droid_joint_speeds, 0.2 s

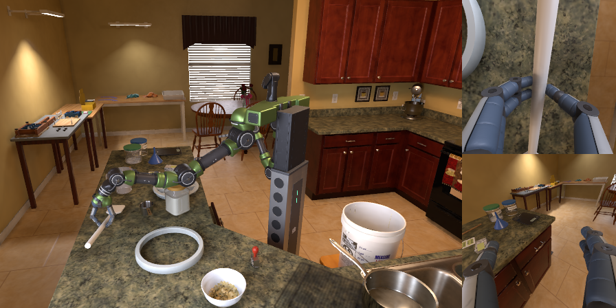R joints 18 1 143 58 -82 69, 561 -231 1163, 96 0 -27, 0 -100 0, 126, tips 0 -75 146, 12 74 147, -12 74 147. L joints 66 59 47 1 -64 156, 362 936 1023, -18 17 -97, 67 74 0, 15, tips 0 16 144, 12 -16 146, -12 -16 146. Torso joints 600. Base. Camera -906 1569 1859, 58 -74 -35, -78 -62 1

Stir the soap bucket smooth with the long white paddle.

[0.00, -0.06, 0.00, 0.03, 0.08, -0.08, 0.00, 0.000, 0.000, 0.000, 0.000, 0.000, 0.000, 0.000, 0.000, 0.000, -0.40, 0.09, 0.39, -0.77, -0.28, -0.07, 0.99, 0.000, 0.000, 0.000, 0.000, 0.000, 0.000, 0.000, 0.000, 0.000, 0.000, 0.000, 0.000, 0.00]
